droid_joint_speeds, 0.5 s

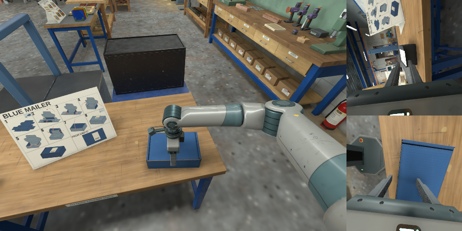R joints 70 16 -96 99 69 -82 -6, 528 3 93, 1 0 -100, 100 1 1, 85. L joints 12 82 -123 64 -73 -90 113, 219 853 101, 94 20 -26, -25 -6 -97, 29. Torso joints 890. Base. Head 0 46. Camera 134 4 766, 70 0 -72, 0 -100 0

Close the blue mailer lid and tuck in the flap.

[0.09, 0.05, 0.07, 0.08, 0.11, -0.07, -0.01, 0.51, 0.09, -0.06, 0.06, -0.13, -0.03, 0.17, 0.03, 0.77, 0.000, 0.000, 0.000, 0.000, 0.00, 0.00]
